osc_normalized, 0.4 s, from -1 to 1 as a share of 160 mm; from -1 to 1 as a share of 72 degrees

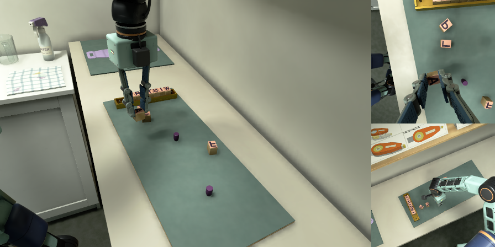R 392 236 107, 0 -1 -100, 89 46 0, 25. Base. Camera 432 -331 476, 12 79 -60, 99 -12 5

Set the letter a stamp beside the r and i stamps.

[-0.166, 0.490, -0.001, 0.001, 0.005, 0.541, 1.00, 0.000, 0.000, 0.000]
